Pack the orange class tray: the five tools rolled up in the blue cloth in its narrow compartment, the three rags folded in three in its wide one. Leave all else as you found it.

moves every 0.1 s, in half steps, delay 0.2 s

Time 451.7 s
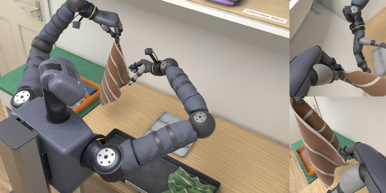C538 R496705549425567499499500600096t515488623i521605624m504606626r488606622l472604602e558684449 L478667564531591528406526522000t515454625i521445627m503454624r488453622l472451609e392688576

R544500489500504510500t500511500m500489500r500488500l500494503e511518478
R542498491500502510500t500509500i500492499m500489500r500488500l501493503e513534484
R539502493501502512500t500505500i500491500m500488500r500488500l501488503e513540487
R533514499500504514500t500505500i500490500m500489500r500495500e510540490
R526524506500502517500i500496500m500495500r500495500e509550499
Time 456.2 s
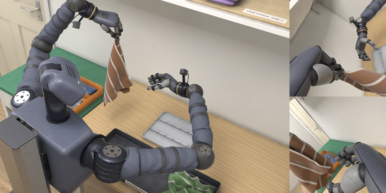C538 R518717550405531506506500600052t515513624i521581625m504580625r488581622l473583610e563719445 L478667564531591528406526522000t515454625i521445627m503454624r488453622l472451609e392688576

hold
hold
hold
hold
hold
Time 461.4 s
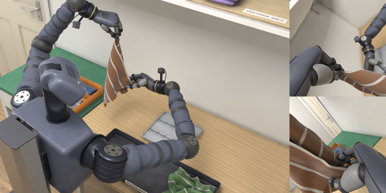C538 R492727562404527489489500599030t515525624i521570625m504570626r488570622l473572610e553729465 L478667564531591528406526522000t515454625i521445627m503454624r488453622l472451609e392688576

hold
hold
hold
hold
hold
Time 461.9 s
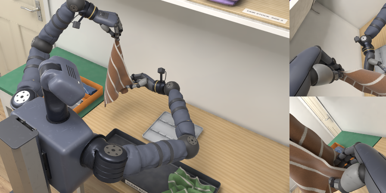C538 R492727562404527489489500599031t515524625i521570625m504570626r488570622l473572610e553729465 L478667564531591528406526522000t515454625i521445627m503454624r488453622l472451609e392688576

hold
hold
hold
hold
hold
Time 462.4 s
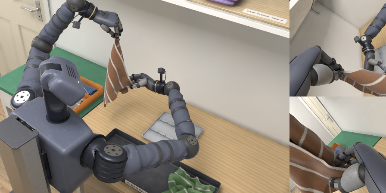C538 R492727562404527489489500599031t515524625i521570625m504570626r488570622l473572610e553729465 L478667564531591528406526522000t515454625i521445627m503454624r488453622l472451609e392688576

hold
hold
hold
hold
hold
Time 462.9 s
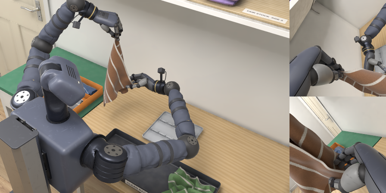C538 R492727562404527489489500599031t515524625i521570625m504570626r488570622l473572610e553729465 L478667564531591528406526522000t515454625i521445627m503454624r488453622l472451609e392688576

hold
hold
hold
hold
Rt500503500i500498500m500496499r500497500l500498500
Rt500506500i500496500m500494499r500495500l500495500
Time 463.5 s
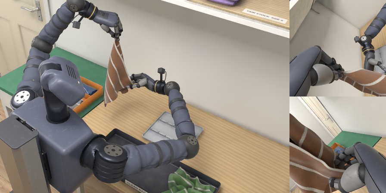C538 R492727562404527489489500599031t515524625i521570625m504570626r488570622l473572610e553729465 L478667564531591528406526522000t515454625i521445627m503454624r488453622l472451609e392688576

Rr500495500
Rt500505500i500496500m500495500r500495500l500495500
Rt500504500i500496500m500496500r500495500l500494500
Rt500504500i500496500m500496500r500495500l500494500
Rt500505500i500496500m500495500r500495500l500494500
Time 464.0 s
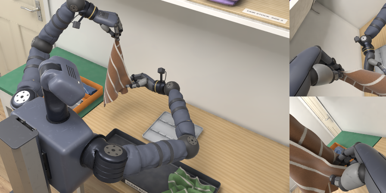C538 R492727562404527489489500599019t515531625i521565625m504563625r488564622l472566610e553729465 L478667564531591528406526522000t515454625i521445627m503454624r488453622l472451609e392688576

Rt500505500i500496500r500495500l500494500
Rt500505500i500496500m500496500r500495500l500494500
Rt500505500i500496500m500495500r500495500l500494500
Rt500505500i500496500r500495500l500494499
Rt500505500i500495500m500495500r500495500l500494499
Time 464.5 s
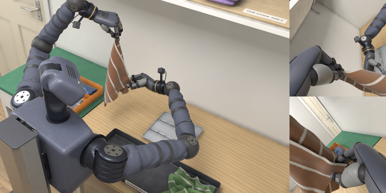C538 R492727562404527489489500599006t515537625i521559625m504557625r488557622l472557610e553729465 L478667564531591528406526522000t515454625i521445627m503454624r488453622l472451609e392688576

Rt500506500i500495500m500495500r500495500l500495500
Rt500506500i500495500m500495500r500495500
Rt500507499i500494499m500494499r500496500
Rt500503499i500492499m500494499
Ri500492498
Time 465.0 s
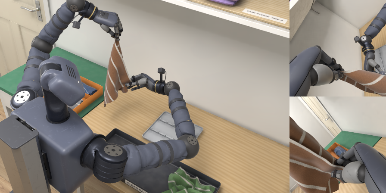C538 R492727562404527489489500599000t515541626i521555626m504552626r488549622l472549610e553729465 L478667564531591528406526522000t515454625i521445627m503454624r488453622l472451609e392688576

Rt501509497i499495498m500497498
Rt502525492i499490496m501495497
Rt504537485i498485493m501492495
Rt505541481i498480491m501489494
hold
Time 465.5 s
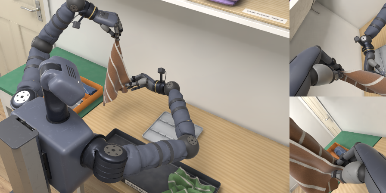C538 R492727562404527489489500599000t514541626i522553626m504550626r488547622l472549610e553729465 L478667564531591528406526522000t515454625i521445627m503454624r488453622l472451609e392688576

hold
hold
hold
hold
hold
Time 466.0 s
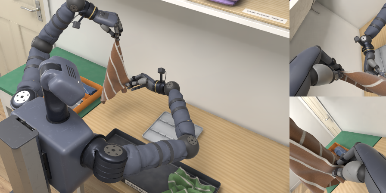C538 R492727562404527489489500599000t513544625i520554626m503550626r488547622l472549610e553729465 L478667564531591528406526522000t515454625i521445627m503454624r488453622l472451609e392688576

hold
hold
hold
hold
hold
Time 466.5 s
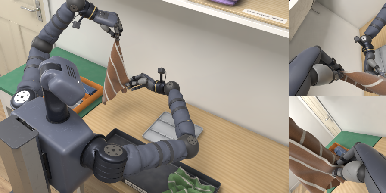C538 R492727562404527489489500599000t513544625i520554626m503550626r488547622l472549610e553729465 L478667564531591528406526522000t515454625i521445627m503454624r488453622l472451609e392688576

hold
hold
hold
hold
hold
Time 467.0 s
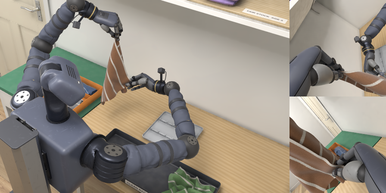C538 R492727562404527489489500599000t513544625i520554626m503550626r488547622l472549610e553729465 L478667564531591528406526522000t515454625i521445627m503454624r488453622l472451609e392688576

hold
hold
hold
hold
hold
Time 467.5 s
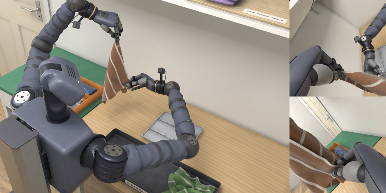C538 R492727562404527489489500599000t513544625i520554626m503550626r488547622l472549610e553729465 L478667564531591528406526522000t515454625i521445627m503454624r488453622l472451609e392688576

hold
hold
hold
hold
hold
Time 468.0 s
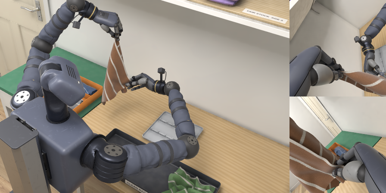C538 R492727562404527489489500599000t513544625i520554626m503550626r488547622l472549610e553729465 L478667564531591528406526522000t515454625i521445627m503454624r488453622l472451609e392688576

hold
R503490498499504491500 L490498510498494501500
R504480495496508483500e517454489 L480496521494488502500
R505474494496512481500e520440484 L475494524494486502500
R504474495495512479500 L474496523494484502500
R505474494495512479500 L477496523494484502500
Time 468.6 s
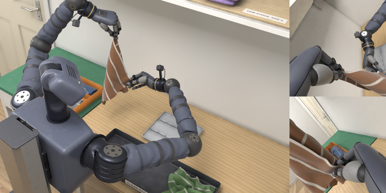C538 R493725562406535493493503600000t513544625i520554626m503550626r488547622l472549610e555725464 L476666567529592527405526516000t516454625i521445627m503454624r488453622l472451609e391688576

R505474494495512479500 L478496525494484502500
R505476494495512479500 L478496525494484502500
R505476497495512479500 L477496523494484502500
R505478497495512479500 L478504525494484502500
R508480497495512479500 L480514528492484503500
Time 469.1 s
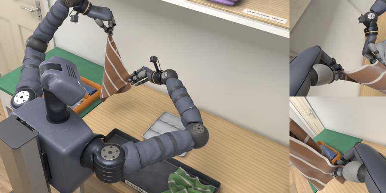C538 R495719561415552501506507600000t513544625i520554626m503550626r488547622l472549610e558709460 L469666573524594525403525500000t516454625i521445627m503454624r488453622l472451609e386687575

R508480497495512479500 L483520528492484503500
R508482497494512477500 L483520528494484502500i497525489
R508482497494512477500 L483518528494484502500e479504497
R508480497495512479500 L482516527492482503500
R506480498495512479500 L482516527494482502500
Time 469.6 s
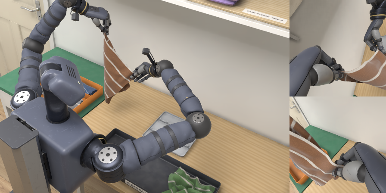C538 R497714560427568507519509598000t513544625i520554626m503550626r488547622l472549610e558694458 L464670581518596522404522483000t516454625i522445627m503454624r488453622l472451609e382689575

R506484498494512477500e482444498 L485520527494482502500
R507486500494512477500 L489526527492484503500
R506488501494514477500 L495532525492484503500
R507490503494514477500 L497536524494482502500
R507490503494512477500 L499538523494482502500
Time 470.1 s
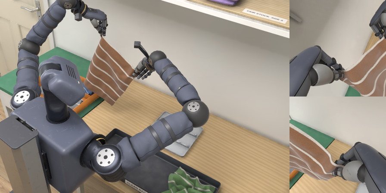C538 R500710560444582511532509594000t514544625i520554627m503550626r488547622l472549610e553680458 L460676588513598518408518467000t517454625i523445627m503455624r488453622l472451609e377691575

R507490503494512477500 L498536526492482503500
R507490503494512477500 L498536526492482503500
R507492503494514477500 L497536524494482502500
R507492503494514477500 L499538523494484502500
R506492505494512477500e465464512 L503540522492484503500
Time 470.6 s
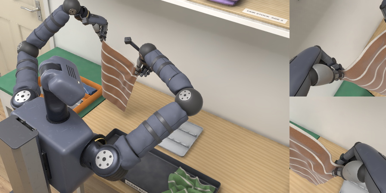C538 R503708561464593512545506589000t514544625i520555627m503550626r488547622l472549610e546669460 L459686595508599513414514450000t517453625i523445627m503455624r488453622l472451609e375695575

R509494506495512479500e465466512 L507546524492484503500
R509496506495512479500 L511550524494484502500
R508496504495512479500 L510550522494482502500
R508496504494512477500 L509550523494482502500
R508498504495512479500 L507546522494484502500
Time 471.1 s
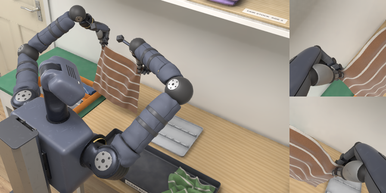C538 R506707562485598510556500583000t514544625i520555627m503550626r488547622l472549610e538660464 L460699601505600507423508437000t517453625i523445627m503455624r488453622l472451609e375700576

R505498504498508487500 L505528514
hold
L502498499500500500500
hold
hold
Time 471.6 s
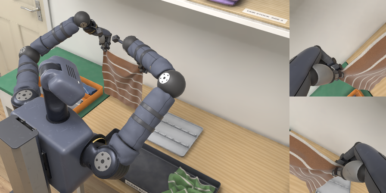C538 R507707563498600509561495579000t514544625i520555627m503549626r488547622l472549610e531656467 L461707605503600504429505430000t517453625i523445627m503455624r488453622l472451609e375703576

hold
hold
hold
hold
hold
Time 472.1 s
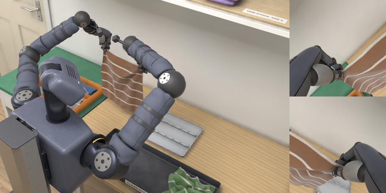C538 R507707563498600509561495579000t514544625i520555627m503549626r488547622l472549610e531656467 L461706605503600504429505430000t517453625i523445627m503455624r488453622l472451609e376703576

hold
hold
hold
hold
hold
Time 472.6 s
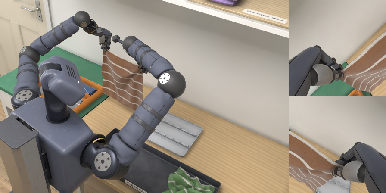C538 R507707563498600509561495579000t514544625i520555627m503549626r488547622l472549610e531656467 L462706605503600504429505430000t517453625i523445627m503455624r488453622l472451609e376703576

hold
hold
hold
hold
hold
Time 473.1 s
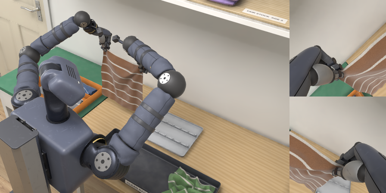C538 R507707563498600509561495579000t514544625i520555627m503549626r488547622l472549610e531656467 L462706605503600504429505430000t517453625i523445627m503455624r488453622l472451609e376703576

hold
hold
hold
hold
hold
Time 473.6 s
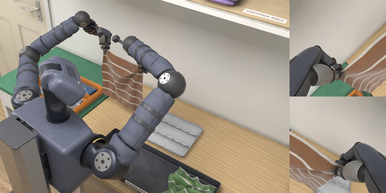C538 R507707563498600509561495579000t514544625i520555627m503549626r488547622l472549610e531656467 L462706605503600504429505430000t517453625i523445627m503455624r488453622l472451609e376703576

hold
hold
hold
hold
hold
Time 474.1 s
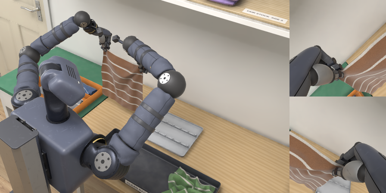C538 R507707563498600509561495579000t514544625i520555627m503549626r488547622l472549610e531656467 L462706605503600504429505430000t517453625i523445627m503455624r488453622l472451609e376703576

hold
hold
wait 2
B500500504
B500500515
L499500498 B500500530
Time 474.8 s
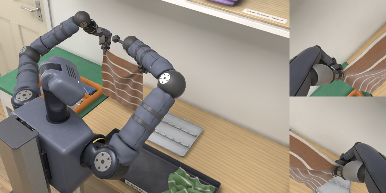C538 R507707563498600509561495579000t514544625i520555627m503549626r488547622l472549610e531656467 L462706605503600504429505430000t517453625i523445627m503455624r488453622l472451609e376703576

L496500501 B500500544
R494500502 L492500503 B500500555
R494500502 L494500502 B500500563
B500500569
B500500573
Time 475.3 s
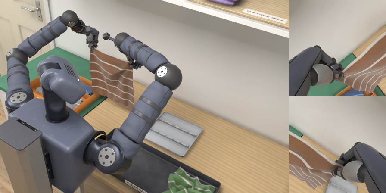C538 R493707572496600508551495586000t514544625i520555627m503550626r488547622l472549610e528656480 L442706608503600504438505422000t517453625i523445627m503455624r488453622l472451609e360703569

L499500498500498500500 B500500574
B500500572
B500500567
L502498499 B500500560
B500500550
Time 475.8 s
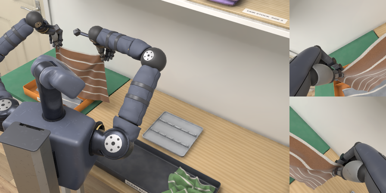C538 R456707585494600507526495596000t514545625i520555627m503550626r488547622l472549610e516656505 L398706605502600505462505408000t517453624i523445627m503455624r488453622l472451609e330703546

B500500539
L504498499 B500500526
R504498499 B500500512
L506500501500502500500
R506500501
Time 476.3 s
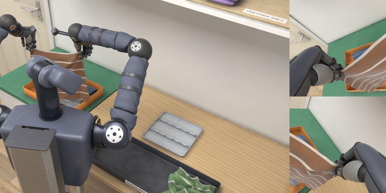C538 R432707588494600506509495599000t514545625i520555627m503550626r488547622l472549610e504656520 L371706598501600505479505402000t517453624i523445627m503455624r488453622l472451609e314703527

hold
hold
hold
hold
hold
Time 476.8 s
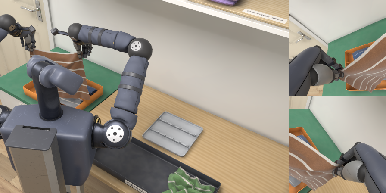C538 R432707588493600506508495600000t514545625i520555627m503550626r488547622l472549610e504656520 L371706598501600505478505403000t517453624i523445627m503455624r488453622l472451609e314703527

hold
hold
hold
hold
R499500506500504500500 L500500514500504500500
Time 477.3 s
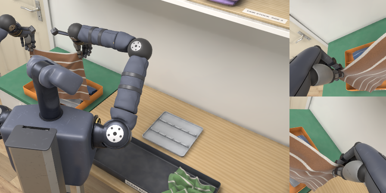C538 R432707588493600506508495600000t514545625i520555627m503550626r488547622l472549610e504656520 L371706598501600505478505403000t517453624i523445627m503455624r488453622l472451609e314703527

R499500513501508502500 L500500529502506499500
R497502517501508502500 L500502536502508499500
R497502517501508502500 L500502536502508499500
R496502515501508502500 L499502534502508499500
R496500512501508502500 L499502534504508499500
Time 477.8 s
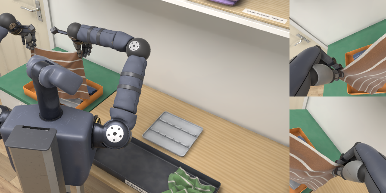C538 R432707590493600507513494599000t514545625i520555627m503550626r488547622l472549610e502657521 L371706603502600505474506404000t517453624i523445627m503455624r488453622l472451609e316703529

R497500514501508502500 L499502534504508499500
R496502515500508500500 L500500536502508499500
R494502516500510500500 L500500536502508499500
R496500515501510502500 L501500533502508499500
R496500515501508502500 L501502533503508501500
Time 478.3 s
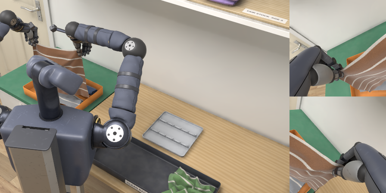C538 R430707594492599508520494598000t514545625i520555627m503550626r488547622l472549610e498658523 L371707612503600507467508406000t517453624i523445627m503455624r488453622l472451609e320704533

R496500515501508502500 L501500533504508499500
R496502515501508502500 L502500535503508498500
R496502515501508502500 L502502535502508499500
R496500515501508502500 L501502533503508501500
R496500515501510502500 L501500533503508501500
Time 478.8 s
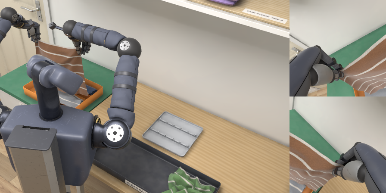C538 R429707599492599509528494596000t514545625i520555627m503550626r488547622l472549610e493659524 L371707622505600509459510409000t517453624i523445627m503455624r488453622l472451609e325704537

R493500515501510502500 L501500533502508499500
R493502515501508502500 L504500534502508499500
R494502516503508501500 L505502535503508501500
R495502518503510501500 L504500534504508499500
R494500516501510502500 L502500535503508498500
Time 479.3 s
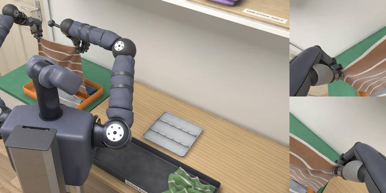C538 R427708603491599510536494593000t514545625i520555627m503550626r488547622l472549610e489661526 L371708632506599510452511413000t517453624i523445627m503455624r488453622l472451609e333702542

R493500515501508502500 L500500536502508499500
R493500515501508502500 L502500535503508501500
R494502516500508500500e481518511 L504500531503508501500
R497500509500506500500e490516510 L504500519
hold
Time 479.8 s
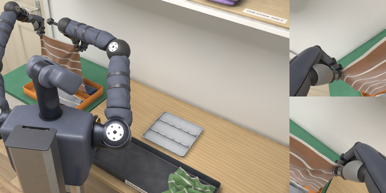C538 R426708607491599512544493590000t514545625i520555627m503549626r488547622l472549610e483663528 L372708641508599511446513417000t516453624i523445627m503455624r488453622l472451609e345697547

hold
hold
hold
hold
L500500500
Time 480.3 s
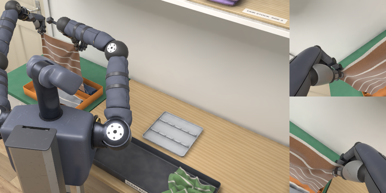C538 R425708609491599513546493588000t514545625i520555627m503549626r488547622l472549610e481665529 L372708644508599512444514418000t516453624i523445627m503455624r488453622l472451609e349695548

R500500500
hold
hold
hold
hold
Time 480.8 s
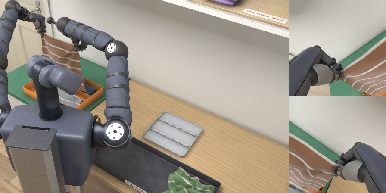C538 R425708609491599513546493588000t514545625i520555627m503549626r488547622l472549610e481665529 L372708644508599511444514418000t516453624i523445627m503455624r488453622l472451609e349695548

hold
hold
hold
hold
hold
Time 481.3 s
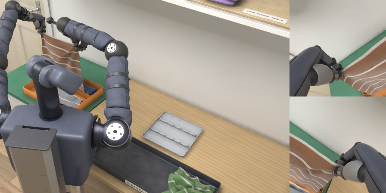C538 R425708609491599513546493588000t514545625i520555627m503549626r488547622l472549610e481665529 L372708644508599511444514418000t516453624i523445627m503455624r488453622l472451609e349695548

hold
hold
hold
hold
hold
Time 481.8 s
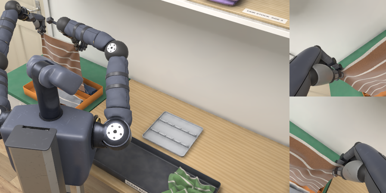C538 R425708609491599513546493588000t514545625i520555627m503549626r488547622l472549610e481665529 L372708644508599511444514418000t516453624i523445627m503455624r488453622l472451609e349695548

hold
hold
R499512498e506510505 L499512498
R498524497e512522514 L498524497498502501500
R498530497e514528517 L498530497
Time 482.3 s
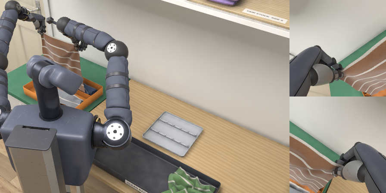C538 R425708609491599513546493588000t514545625i520555627m503549626r488547622l472549610e481665529 L372708644508599511444514418000t516453624i523445627m503455624r488453622l472451609e349695548

R498528497e513528515 L498528497498500501500
R498528494e513530515 L497528495
R498528494e513530515 L497528495498500501500
R498528497 L497528495
R498526497 L499526496498500501500
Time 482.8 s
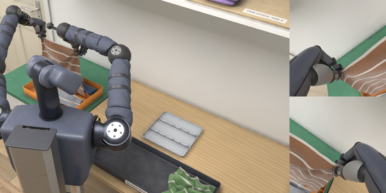C538 R424715608491599513546493588000t514545625i520555627m503549626r488547622l472549610e484672533 L372715643507599510444512418000t516453624i523445627m503455624r488453622l472451609e345700547

R497524495 L498524497498500501500
R497520495 L497518495
R498516494 L498516494
R497514492 L495516493
R491510487 L491512487e474506491
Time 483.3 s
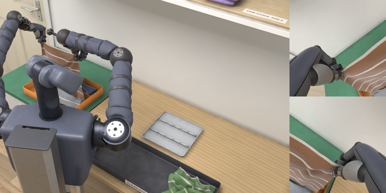C538 R424722607491599513546493588000t514545625i520555627m503549626r488547622l472549610e486676535 L371722642506599509444511418000t516453624i523445627m503455624r488453622l472451609e342705546

R486508480 L486506480
R484504477 L484502477
R486502476e498506501 L486504476
R486504476e499510503 L486504476
R485506479e499514506 L485506479
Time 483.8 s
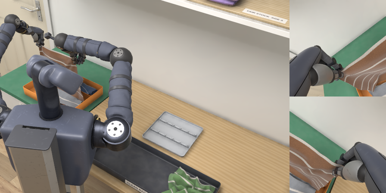C538 R421725603491599513546493588000t514545625i520555627m503549626r488547622l472549610e485676536 L368725638506599509444511418000t516453624i523445627m503455624r488453622l472451609e335708543

R485510479e498520508 L486510480
R488518482e498528511 L488516479
R489520483e501534512 L488520482
R489520483502500499500e502534511 L489520483502500499500
R490520482 L490520482
